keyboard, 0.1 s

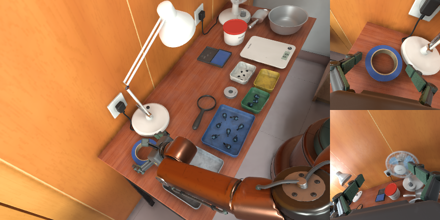R 483 480 1052, -94 7 33, 34 31 89, 138. L -211 814 391, -59 71 38, 54 0 84, 138. Camera 837, -13 81 58, 99 16 0

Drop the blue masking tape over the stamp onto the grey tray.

-
